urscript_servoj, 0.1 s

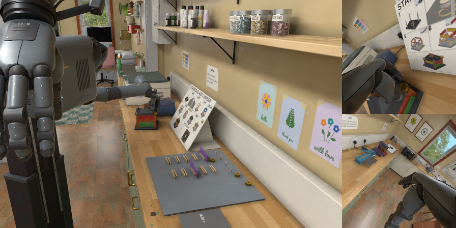R joints 62 114 -43 97 -100 91 -117, 478 -501 529, -1 0 -100, 50 -87 -1, 96, tips 17 -13 122, 29 106 123, 6 107 125, -18 107 121. L joints -36 23 48 98 19 -59 38, 106 749 124, 0 0 -100, -15 -99 0, 27, tips 17 -25 124, 25 -68 125, 6 -68 125, -13 -40 66. Torso joints 848. Base. Camera 740 -762 660, -31 89 -32, 94 33 0
servoj([1.0738, 1.9907, -0.7573, 1.7007, -1.7467, 1.5822, -2.0464]) # right
rq_move(0) # right
set_thumb([0.017, -0.013, 0.122]) # right
set_index([0.029, 0.106, 0.123]) # right
set_middle([0.006, 0.107, 0.125]) # right
set_ring([-0.018, 0.107, 0.121]) # right
servoj([-0.6206, 0.3929, 0.8420, 1.7030, 0.3401, -1.0346, 0.6648]) # left
rq_move(183) # left
set_thumb([0.017, -0.025, 0.124]) # left
set_index([0.025, -0.068, 0.125]) # left
set_middle([0.006, -0.068, 0.125]) # left
set_ring([-0.013, -0.040, 0.066]) # left
set_torso([0.848])
set_base([0.000, 0.000, 0.0000])

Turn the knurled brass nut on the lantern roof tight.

servoj([1.0750, 1.9852, -0.7547, 1.7008, -1.7511, 1.5877, -2.0441]) # right
servoj([-0.6100, 0.4357, 0.8564, 1.6375, 0.3749, -1.0145, 0.6380]) # left
rq_move(214) # left
set_thumb([0.016, -0.025, 0.124]) # left
set_index([0.026, -0.068, 0.125]) # left
set_base([0.000, 0.000, -0.0001])
